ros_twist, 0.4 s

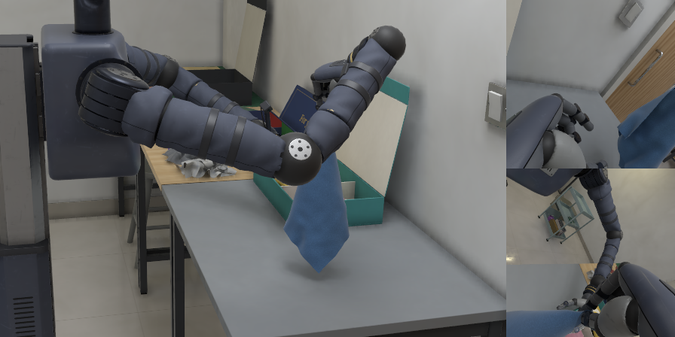R 522 -54 1167, 4 34 -94, -63 74 24, 0, tips 12 41 125, 17 52 126, 6 45 63, -10 43 56, -22 42 51. L 531 93 971, -22 -91 -34, -97 23 0, 27, tips 15 -18 124, 15 -76 126, 7 -44 74, -10 -40 66, -21 -39 59. Base. Camera -38 -1567 1556, 25 92 -31, 97 -25 2

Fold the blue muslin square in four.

right_twist: {linear: {x: 0.000, y: 0.000, z: 0.000}, angular: {x: 0.00, y: 0.00, z: 0.00}}
right_gripper: {position: 0.000}
right_thumb: {thumb_x: 0.000, thumb_y: 0.000, thumb_z: 0.000}
right_index: {index_x: 0.000, index_y: 0.000, index_z: 0.000}
right_middle: {middle_x: 0.000, middle_y: 0.000, middle_z: 0.000}
right_ring: {ring_x: 0.000, ring_y: 0.000, ring_z: 0.000}
right_little: {little_x: 0.000, little_y: 0.000, little_z: 0.000}
left_twist: {linear: {x: -0.018, y: -0.082, z: 0.028}, angular: {x: 0.00, y: -0.01, z: 0.42}}
left_gripper: {position: 0.028}
left_thumb: {thumb_x: 0.000, thumb_y: 0.000, thumb_z: 0.000}
left_index: {index_x: 0.000, index_y: 0.000, index_z: 0.000}
left_middle: {middle_x: 0.000, middle_y: 0.000, middle_z: 0.000}
left_ring: {ring_x: 0.000, ring_y: 0.000, ring_z: 0.000}
left_little: {little_x: 0.000, little_y: 0.000, little_z: 0.000}
cmd_vel: {linear: {x: 0.000, y: 0.000}, angular: {z: 0.000}}
